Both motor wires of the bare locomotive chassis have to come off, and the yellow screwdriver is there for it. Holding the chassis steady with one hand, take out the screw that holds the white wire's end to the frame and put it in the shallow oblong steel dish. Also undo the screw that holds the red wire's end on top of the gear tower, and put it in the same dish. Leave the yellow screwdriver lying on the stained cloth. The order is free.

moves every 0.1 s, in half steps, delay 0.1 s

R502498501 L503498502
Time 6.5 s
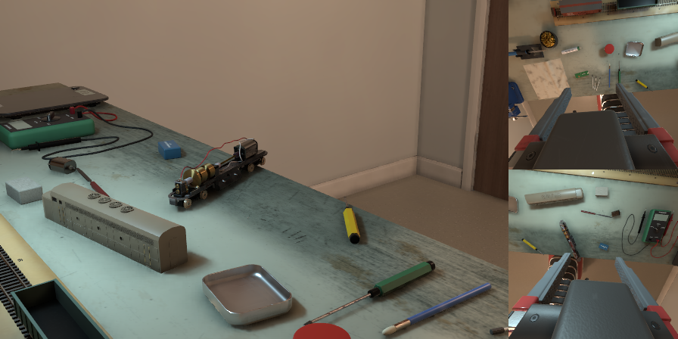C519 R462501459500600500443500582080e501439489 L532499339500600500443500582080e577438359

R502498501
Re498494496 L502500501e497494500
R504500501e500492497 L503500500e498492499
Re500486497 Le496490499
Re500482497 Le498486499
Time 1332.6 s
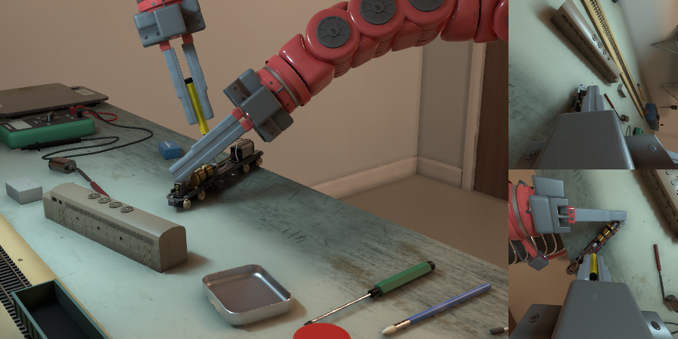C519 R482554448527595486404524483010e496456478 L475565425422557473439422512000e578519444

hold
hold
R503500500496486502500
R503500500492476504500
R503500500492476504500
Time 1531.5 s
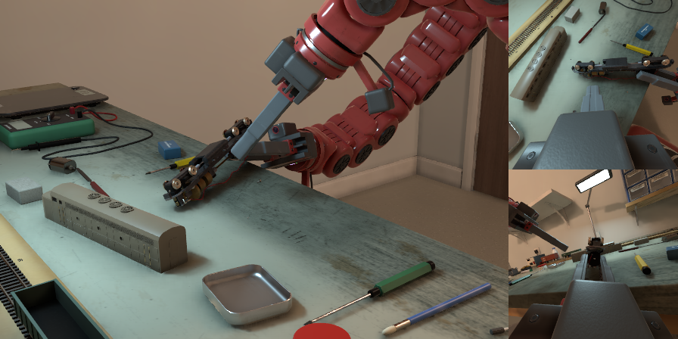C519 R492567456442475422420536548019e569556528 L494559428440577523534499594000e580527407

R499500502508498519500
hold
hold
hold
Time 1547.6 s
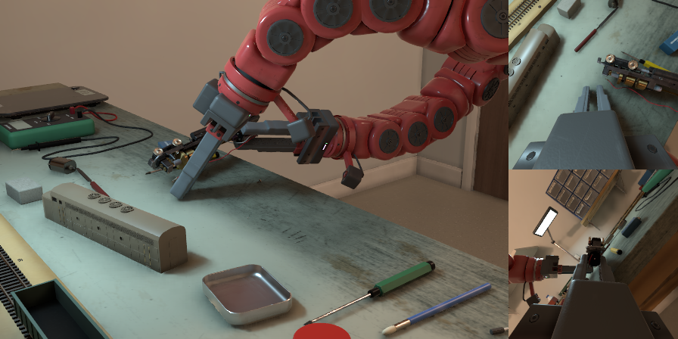C519 R493565469412483455465586537019e593557523 L475574436445582515526500597010e562523423

L503496500499500502497
hold
L503496500500500500497
hold
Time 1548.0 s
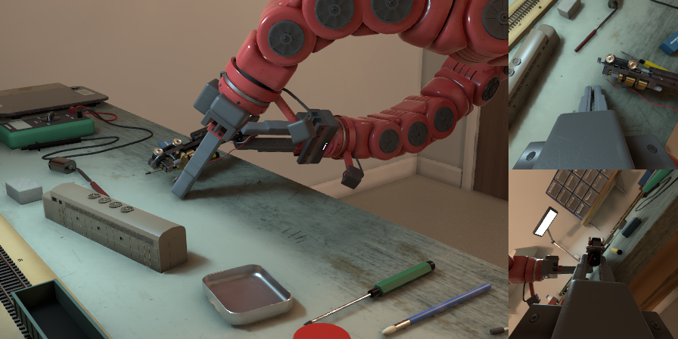C519 R493565469412483455465586537019e594558523 L475574436445582515526500597001e562524423

hold
hold
hold
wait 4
L503486500
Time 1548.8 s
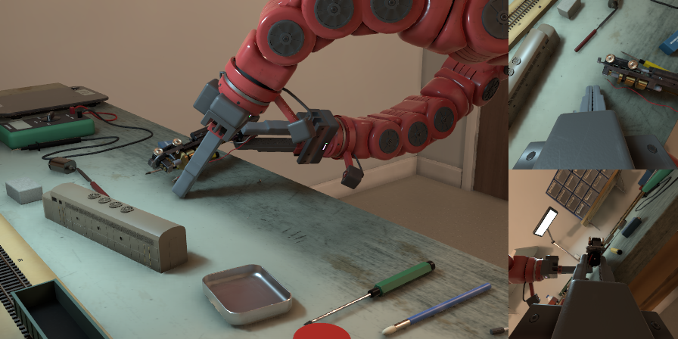C519 R493565469412483455465586537019e593558523 L475574436445582515526500597001e562524423

L503476500
L501466498
L503468500
L503476500
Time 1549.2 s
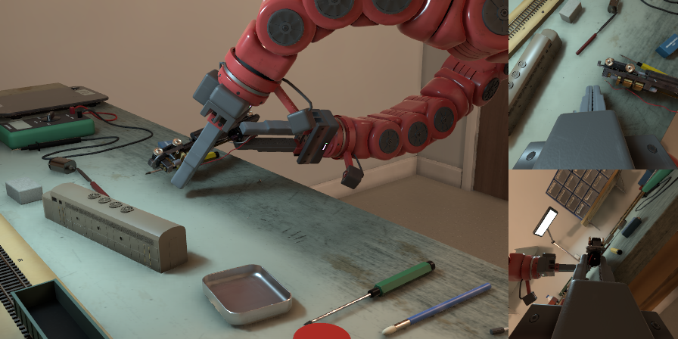C519 R493565469412483455465586537019e593557523 L475570436445582515526500597001e562522423

hold
hold
hold
hold
hold
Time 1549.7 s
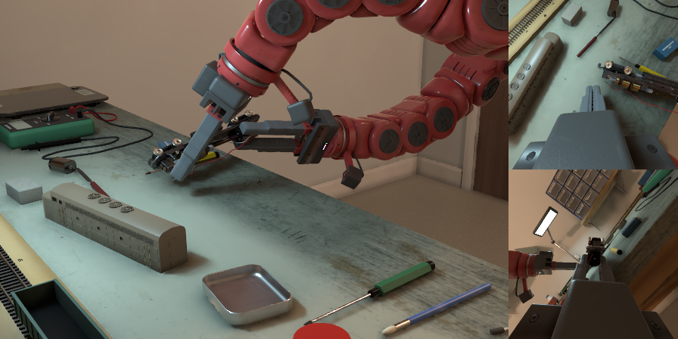C519 R493565469412483455465586537019e593558523 L475568436445582515526500597001e562521423

L515492474499494502500
L529490447499488502500e528506461
L545486413499480502500
L556484396502478501500
R503496500499502502500 L561484380502474501500
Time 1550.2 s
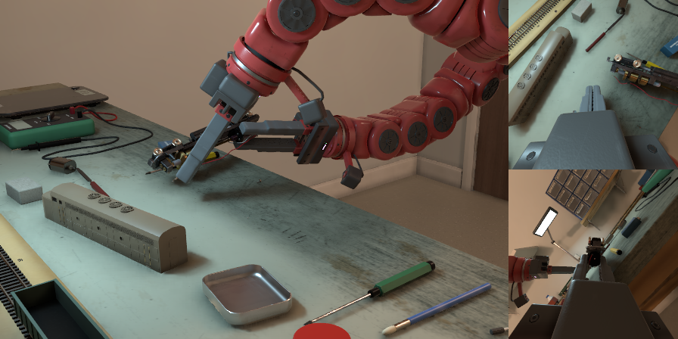C519 R493565469412483455464586537019e593558523 L478567430444582511521501598001e565522418

L562484376500474503500
L560492369500472500500
R503494500 L553494368500474500500
L541500364500474500500
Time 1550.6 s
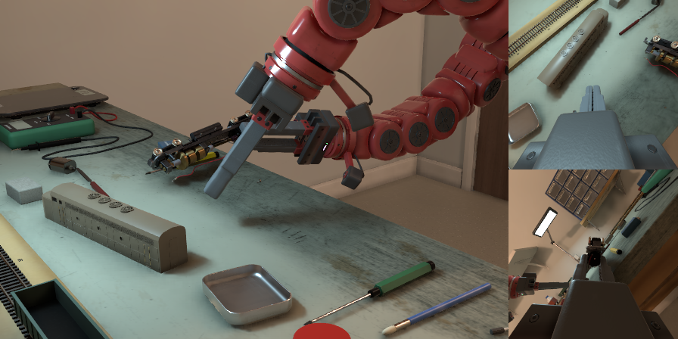C519 R493566469412483456465586538019e594558523 L488565410442581503506501600001e575524406

L532506365500474500500
L524510372501476498500
L519512382501478498500
R502496501 L515512403500482497500
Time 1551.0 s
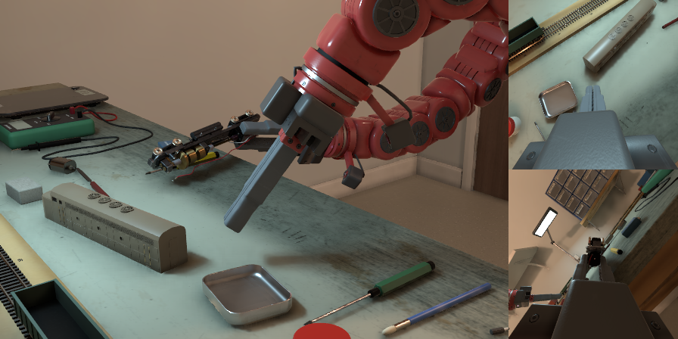C519 R493565469412483456465586538019e594558523 L493566388442581495492500600001e580524396

L512508423498486499500
L507502452
hold
hold
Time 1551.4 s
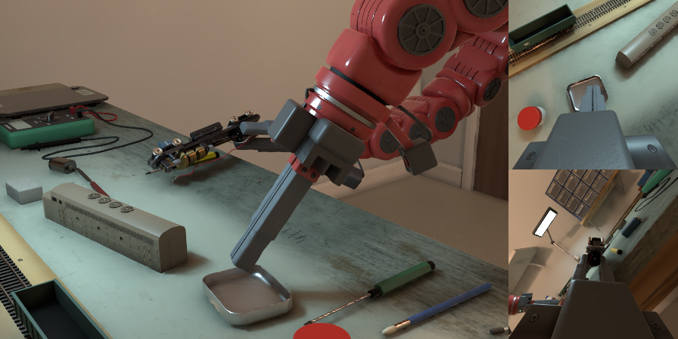C519 R493565469412483456465586538019e594558523 L495568374444582490483500599001e581523390

hold
hold
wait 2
L502508501
L502518504
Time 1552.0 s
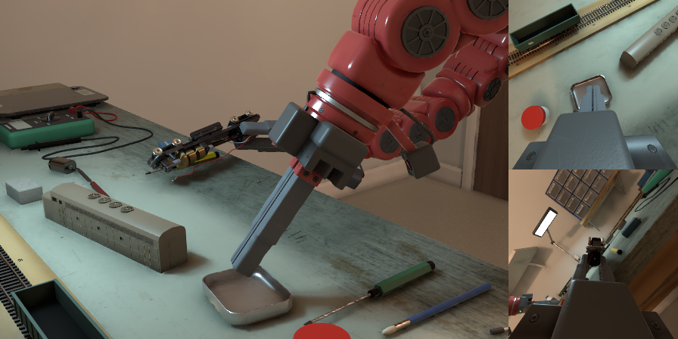C519 R493565469412483456465586538019e594558523 L495568373444582490483500598001e581523390

L501526506
L501524506
L500516503
hold
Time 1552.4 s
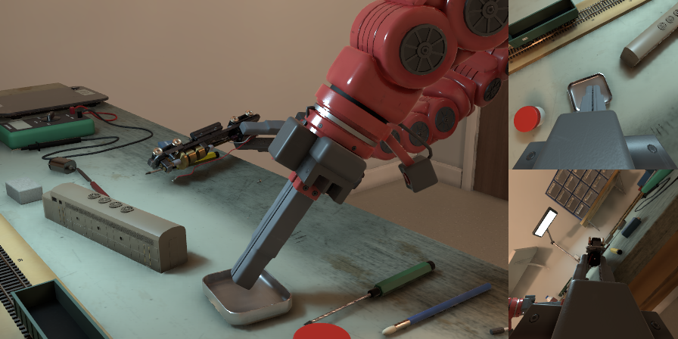C519 R493565469412483456465586538019e594558523 L495572373444582490483500598001e581525391

hold
hold
hold
L502502501500500500511
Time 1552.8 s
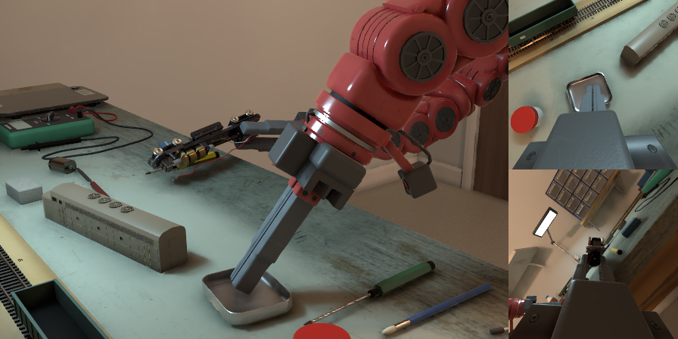C519 R493565469412483456465586538019e594558523 L495573373443582490483500598001e581526392

hold
hold
hold
hold
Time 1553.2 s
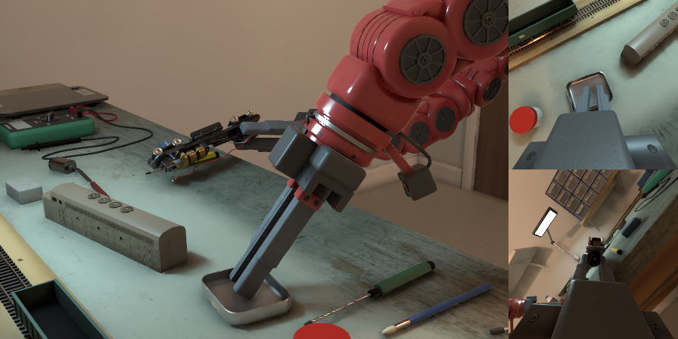C519 R493565469412483456465586538019e594558523 L495573373443582490483501598012e581526392

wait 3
L503474502500500500505
L508454503
L512440507e502470484
L515444510e507472485
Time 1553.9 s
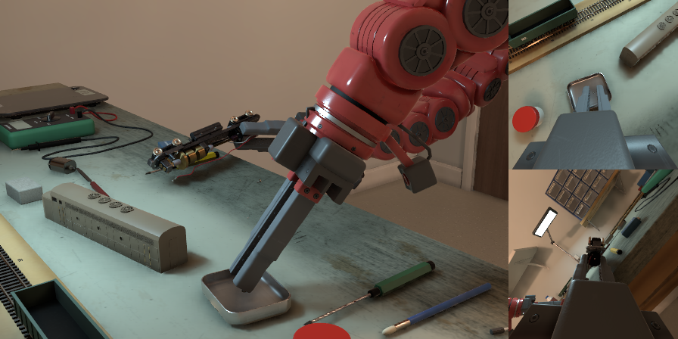C519 R493565469412483456465586538019e594558523 L495570374443582490483501598012e582525391

L514460508e504480488
Le501490496
hold
L503496500
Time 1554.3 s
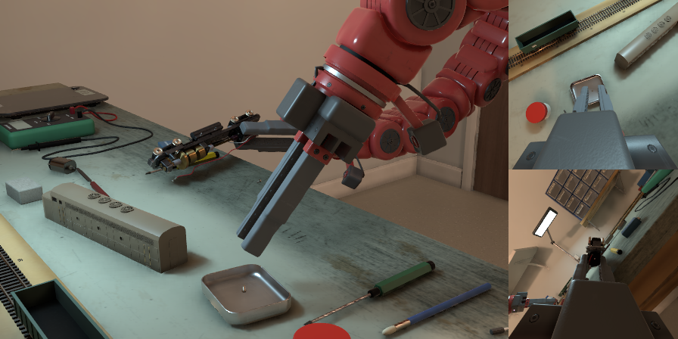C519 R493565469412483456465586538019e594558523 L497563375443582489483501598017e583521389

hold
hold
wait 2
L500496526500504500500
L498494554502508501500
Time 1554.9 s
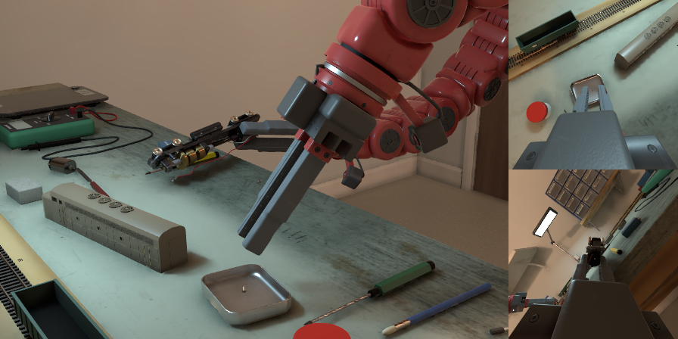C519 R493565469412483456465586538019e594558523 L497563375443582490483501598017e583521389

L496492589502512501500
L496490612500514503500
L498492626499516502500
L500496630499518502500
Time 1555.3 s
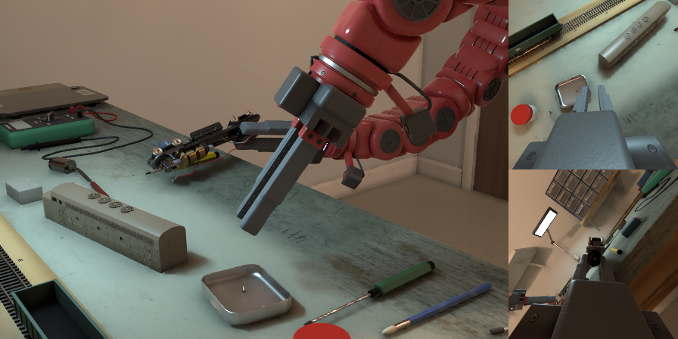C519 R493565469412483456465586538019e594558523 L496562389442581493489500599017e583523396

L506502632500518500500
L507504633502520501500
L513510632501520498500
L517516630501520498500
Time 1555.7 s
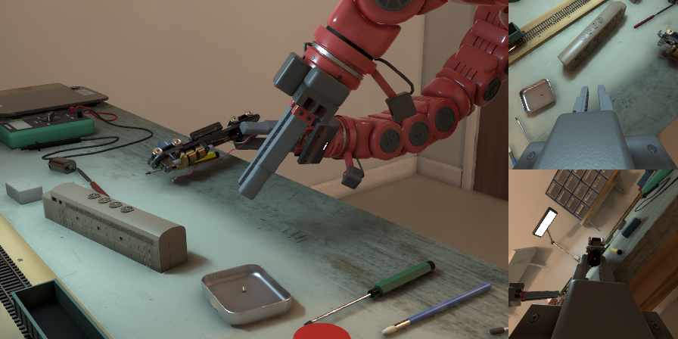C519 R493565469412483456465586538019e594558523 L496563408442581498498501600017e582525404

L519518632501518498500
L520518627501518498500
L520516617500516500500
L517514605500516500500e500510546
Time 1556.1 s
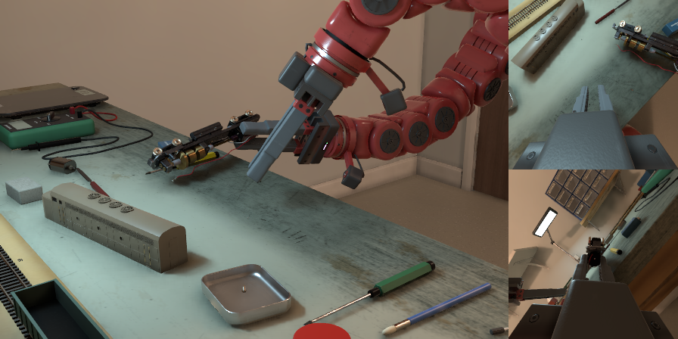C519 R493565469412483456465586538019e594558523 L499566429442582505508500600017e582529414

L515512588501512498500
L513510568501510498500
L509506543
hold
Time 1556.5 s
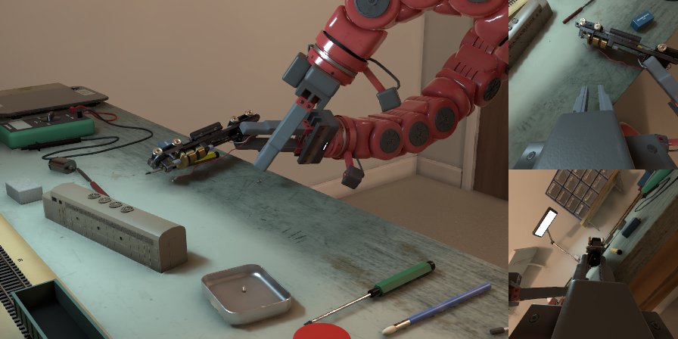C519 R493565469412483456465586538019e594558523 L501568445443582509516500599017e582530421

hold
hold
hold
L499506502
L496512502
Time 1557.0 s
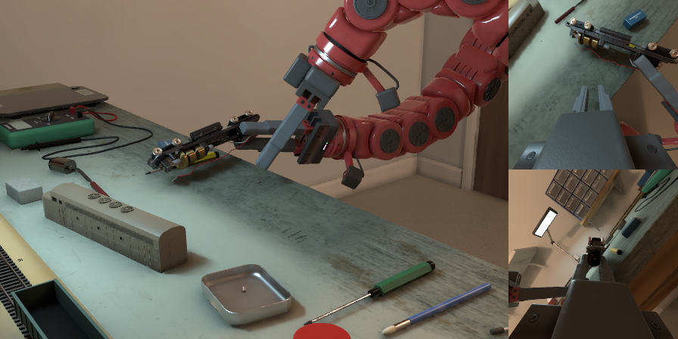C519 R493565469412483456465586538019e594558523 L501569447444582510517500599017e582531422

L493518502
L492518504
L492518504
L493516502
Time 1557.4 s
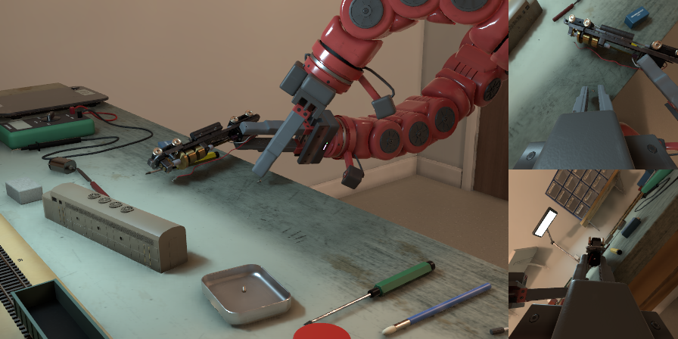C519 R493565469412483456465586538019e594558523 L500572448444582510517500599017e582532423

L497512500
hold
hold
hold
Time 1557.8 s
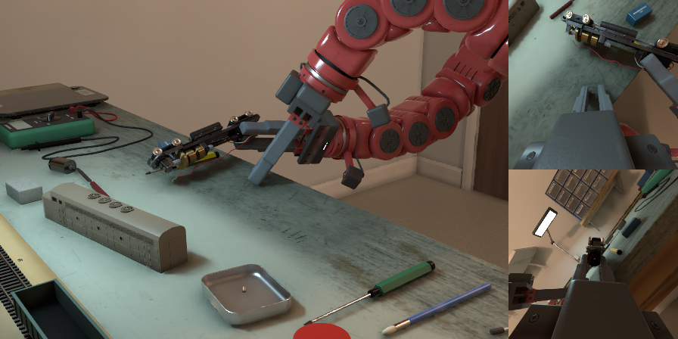C519 R493565469412483456465586538019e594558523 L499574448444582510517500599017e582532424

hold
L502496501500500500497
L502496501500500500496
hold
L503498500499500502497
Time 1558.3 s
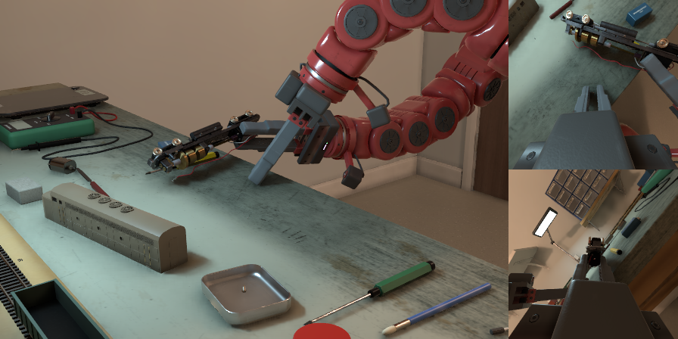C519 R493565469412483456465586538019e594558523 L499574448444582510517500599013e582532424

hold
L503498500500500500497
hold
hold
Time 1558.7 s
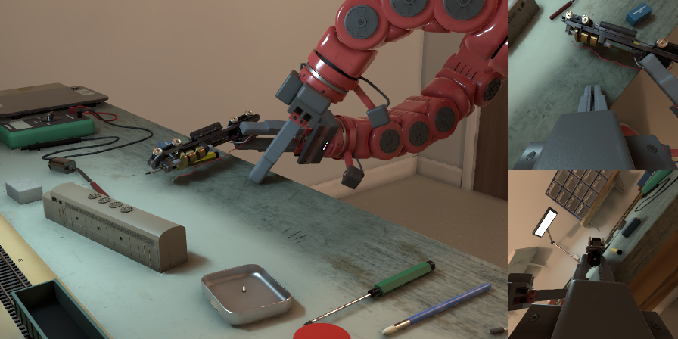C519 R493565469412483456465586538019e594558523 L499574448443582510517500599004e582532424

hold
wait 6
L501496498
L501486498
L504476498
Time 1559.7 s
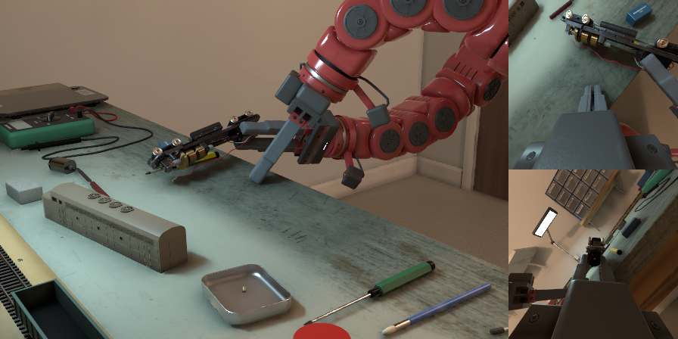C519 R493565469412483456465586538019e594558523 L499574448444582510517500599004e582532424

L505468497
L505468497
L505474497
hold
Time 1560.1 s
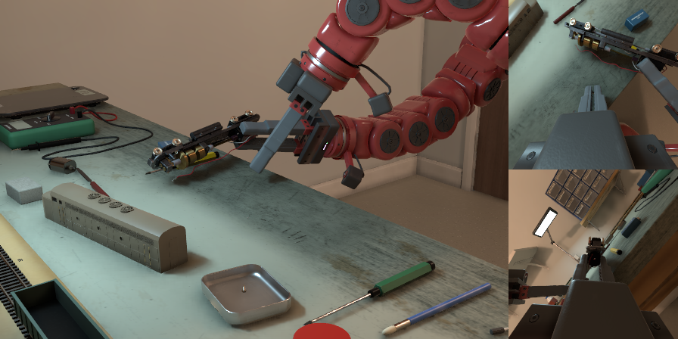C519 R493565469412483456465586538019e594558523 L499570447444582510517500599004e581531423

hold
hold
hold
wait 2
L497494475499498502500
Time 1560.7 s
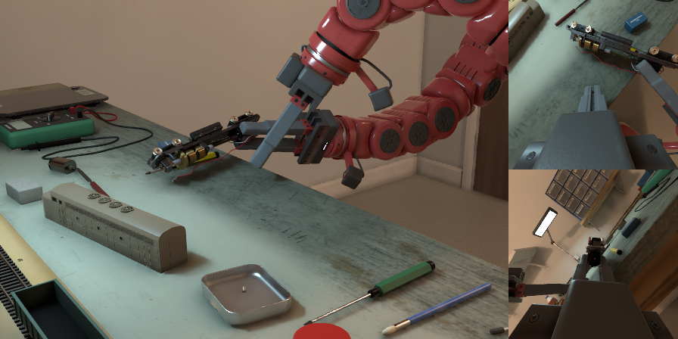C519 R493565469412483456465586538019e594558523 L499569447444582510517500599004e581530423

L494492447499494502500
L488488415500490503500
L486486392502488501500
L484484381502488501500
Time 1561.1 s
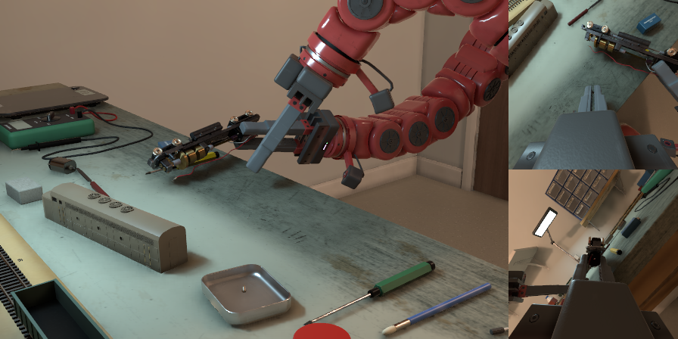C519 R493565469412483456465586538019e594558523 L498568439443582508514500599004e581529420

L485484376499486502500
L485486376499486502500
L487488378499486502500
L491490376499486502500
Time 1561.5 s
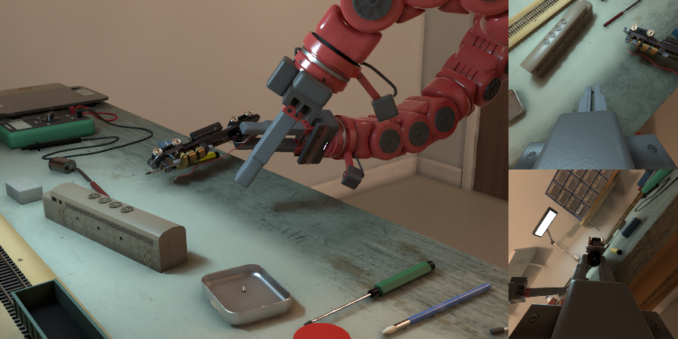C519 R493565469412483456465586538019e594558523 L495565419442581504506500600004e580527410

L495492377500484500500
L501496376500484500500
L508502377500482500500
L515508377500482500500e516490444
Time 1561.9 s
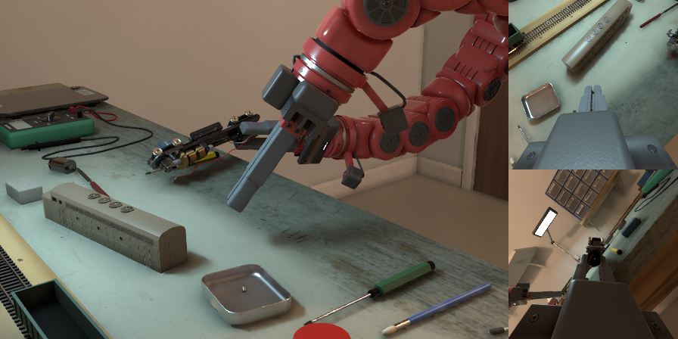C519 R493565469412483456465586538019e594558523 L493565399442581499498500600004e580525400

L518510380500482500500e516490447
L519510388500482500500e514490453
L519510401498484499500
L516508421498486499500
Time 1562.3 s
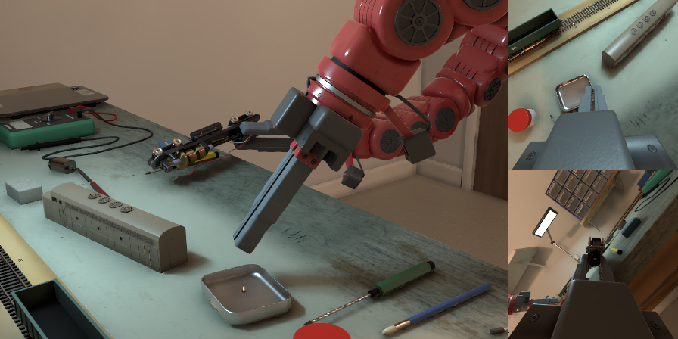C519 R493565469412483456465586538019e594558523 L496567379443582493488500599004e583523392

L513502441
L508500463500494500500
hold
L503498492
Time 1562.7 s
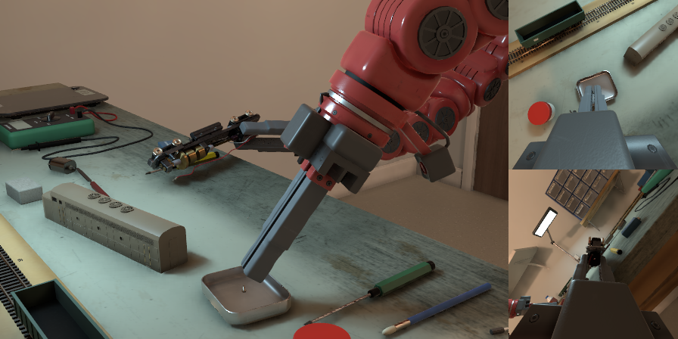C519 R493565469412483456465586538019e594558523 L497568370444582491483500599004e584522388

hold
hold
hold
L502506501
L500516503
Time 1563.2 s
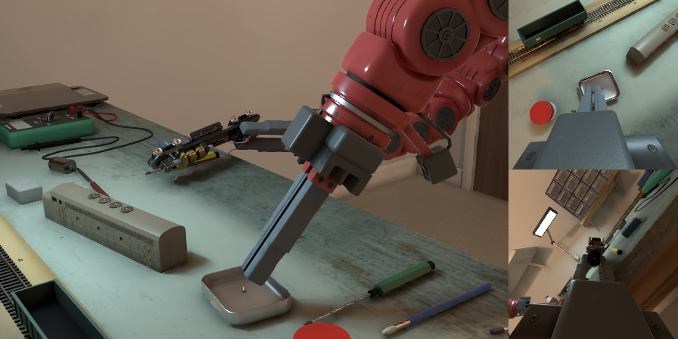C519 R493565469412483456465586538019e594558523 L498568369444582490483500599004e584522387

L500524503
L500524503
hold
L503506502
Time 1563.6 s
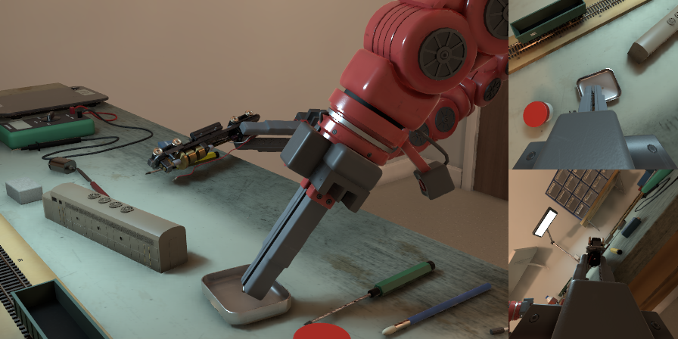C519 R493565469412483456465586538019e594558523 L497572370444582490483500598004e584524388

hold
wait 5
L500498503
hold
hold
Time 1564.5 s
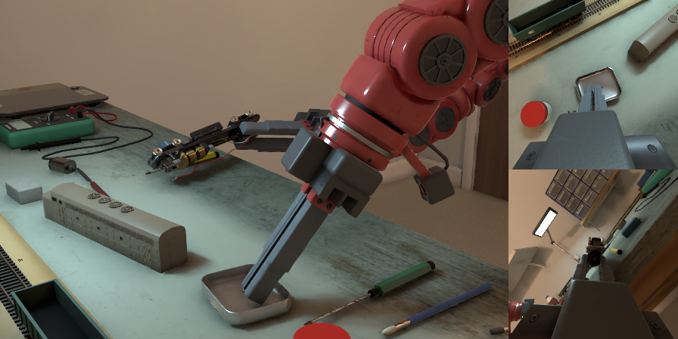C519 R493565469412483456465586538019e594558523 L497573370444582490483500598004e584525389

hold
hold
L503498500
L503500500
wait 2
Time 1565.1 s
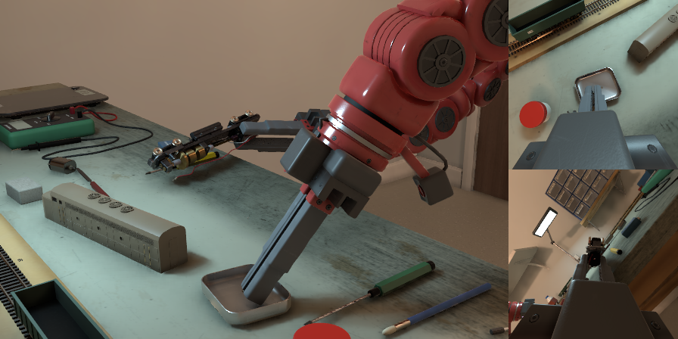C519 R493565469412483456465586538019e594558523 L497573370444582490483500598004e584525389

hold
L502498501500500500508
hold
hold
hold
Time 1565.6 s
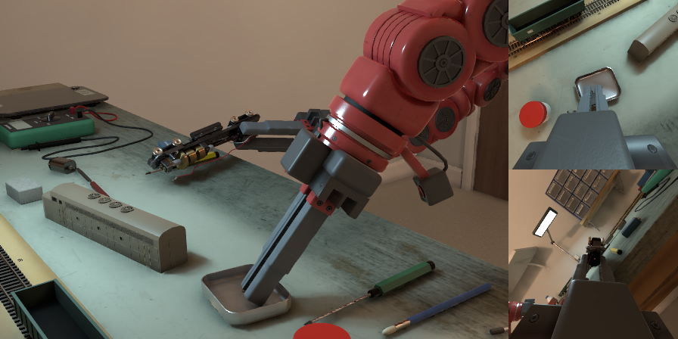C519 R493565469412483456465586538019e594558523 L497573370444582490483500598011e584525389

hold
hold
hold
hold
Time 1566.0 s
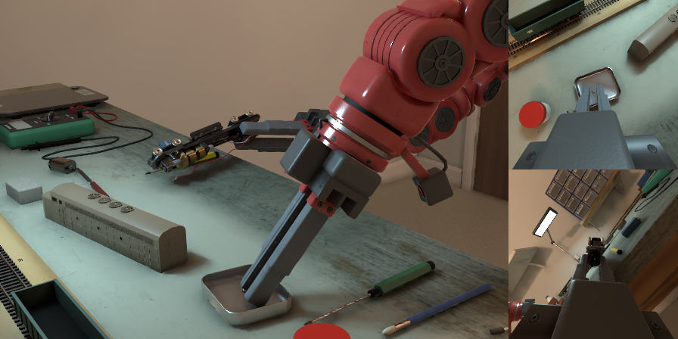C519 R493565469412483456465586538019e594558523 L497573370444582490483500598012e584525389

L504492501
L507482501
L510470500
L512464501
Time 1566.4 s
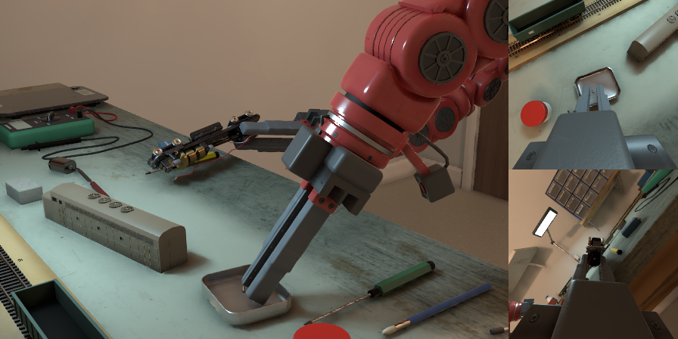C519 R493565469412483456465586538019e594558523 L498572370444582490483500598012e584525389

L513464503
L512468501
L508474499
L504482501
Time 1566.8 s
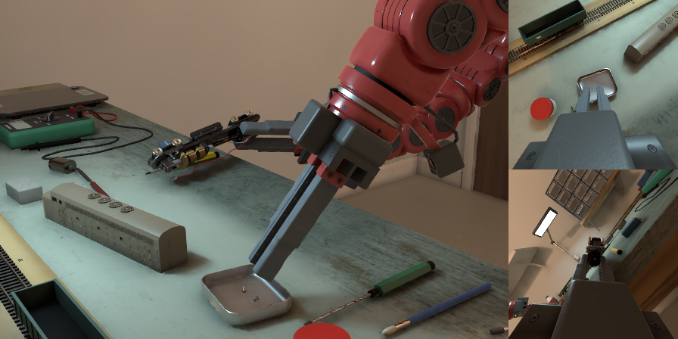C519 R493565469412483456465586538019e594558523 L499567370444582490483500598012e585523387

hold
hold
hold
R504496498491500493500 L498486519499504502510
R504496495481498482500 L495474539499510504500
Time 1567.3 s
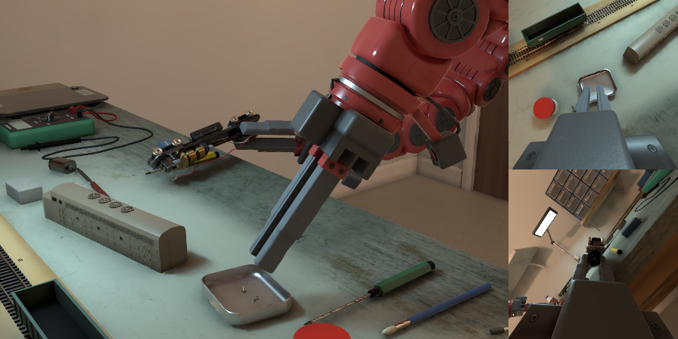C519 R493565469412483456465586538019e594558523 L500565370444582490483500598012e585522387

R506494492474496475500 L492466555499516504500
R506494489473494473500 L492466562499518504500
R505492484471494472500 L492468565499518504500
R505494481472492471500 L493474568499520504500
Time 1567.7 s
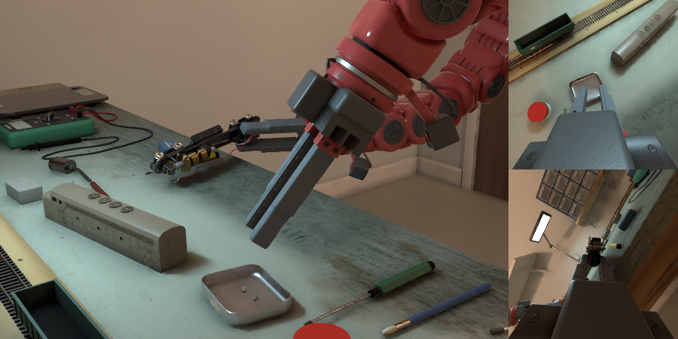C519 R494565468411490456476593527019e596556523 L498561377442581494489500599022e585521388

R504494478472490471500 L497482572500520503500
R506492477472488471500 L502490572502520501500
R507494475474488472500 L505494575502520501500
R507496475475488470500 L505496575502522501500
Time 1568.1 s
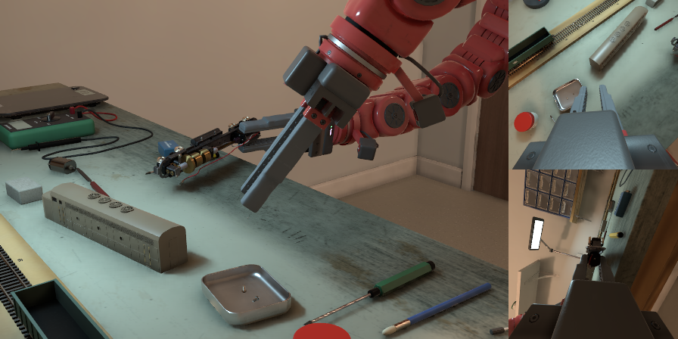C519 R494565464412500452494599510019e595553524 L497558390440580501502500600022e585522392

R505492474473488469500 L506496576502522501500
R505494474475488467500 L506496576502522501500e500504516
R504494478475490467500 L508496575500522503500
R504496478478490467500 L506498573500522503500
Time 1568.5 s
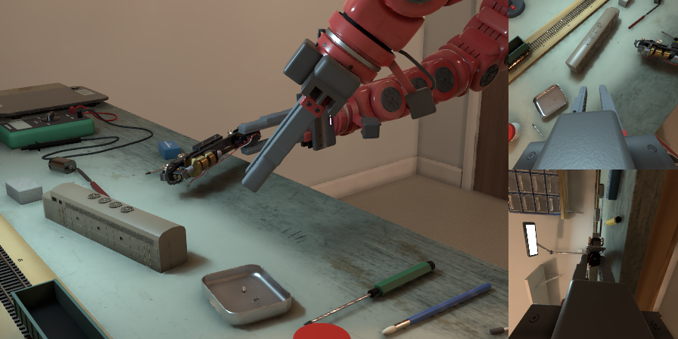C519 R495565460416508446511599498019e593551525 L498558401440579507512500599022e585523394

R503492480476490469500 L505496568502520501500
R504492482478492467500 L504496557500516500500
R503492490478494467500 L504496537500510500500
R503494492479498466500
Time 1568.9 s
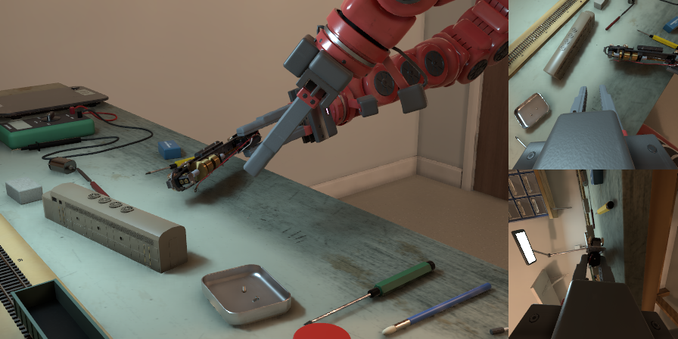C519 R495565457422517440530595488019e589547527 L499558412440579514523500597022e584524397

R501492496478500467500
R502492497478500467500
R501492498478500467500
R500494500479500466500
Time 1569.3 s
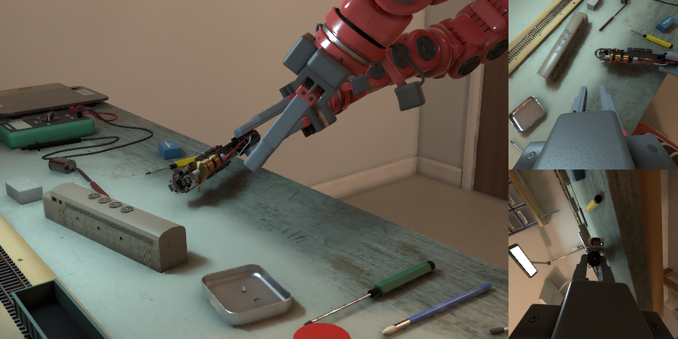C519 R495564456427526437549584478019e587545527 L499558414441579515525500597022e584524398

R497496500479502466500
R496494499479502466500
R497494498479502466500
R498492496478500467500
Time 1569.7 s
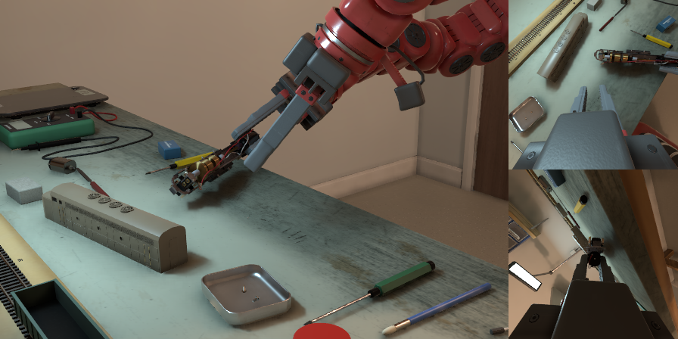C519 R494564456432533434565570469019e584544526 L499558414441579515525500597022e584524398

R498492496478500467500
R497492495478500467500
R497494495479500466500
R494494495479502466500
